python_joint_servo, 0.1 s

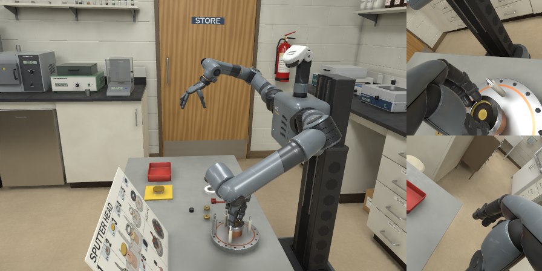R joints 72 101 -50 111 -88 71 -147, 520 -273 291, 1 -1 -100, 100 0 1, 96, tips 17 -13 122, 29 106 123, 6 107 125, -18 107 121. L joints 77 94 -107 72 -42 93 35, 428 467 78, 1 0 -100, 59 81 1, 31, tips 16 -22 124, 25 -69 125, 6 -71 125, -13 -40 67. Torso joints 557. Base. Camera 637 1342 681, -10 -94 -33, -99 10 2
right.servo_j([1.261, 1.761, -0.879, 1.929, -1.541, 1.241, -2.568])
right.gripper.move(0.096)
right.move_thumb(0.017, -0.013, 0.122)
right.move_index(0.029, 0.106, 0.123)
right.move_middle(0.006, 0.107, 0.125)
right.move_ring(-0.018, 0.107, 0.121)
left.servo_j([1.342, 1.636, -1.862, 1.255, -0.725, 1.631, 0.605])
left.gripper.move(0.031)
left.move_thumb(0.016, -0.022, 0.124)
left.move_index(0.025, -0.069, 0.125)
left.move_middle(0.006, -0.071, 0.125)
left.move_ring(-0.013, -0.040, 0.067)
torso.move(0.557)
base.move(0.000, 0.000, 0.000)

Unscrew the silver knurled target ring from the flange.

right.servo_j([1.265, 1.750, -0.880, 1.924, -1.547, 1.248, -2.566])
left.servo_j([1.265, 1.756, -1.854, 1.357, -0.535, 1.392, 0.912])
left.gripper.move(0.030)
left.move_thumb(0.016, -0.024, 0.123)
left.move_index(0.025, -0.072, 0.125)
left.move_ring(-0.013, -0.041, 0.067)
